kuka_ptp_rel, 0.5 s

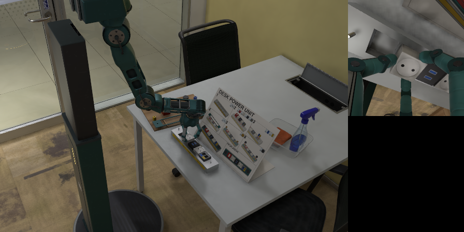R joints 20 12 69 35 -98 65, 408 -59 63, 0 -2 -100, 7 -100 2, 42, tips 0 -24 150, 28 16 152, -27 16 152. Torso joints 824. Base. Camera -358 -1269 1323, 38 69 -62, 88 -47 2

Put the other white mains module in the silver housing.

PTP_REL {A1 0.17, A2 -0.01, A3 -0.28, A4 -0.05, A5 0.17, A6 -0.33}
GRIP(27.3)
SET_thumb({thumb_x 0.0, thumb_y 0.4, thumb_z -0.3})
SET_index({index_x -1.6, index_y -1.1, index_z -2.1})
SET_middle({middle_x 2.0, middle_y -1.0, middle_z -1.2})
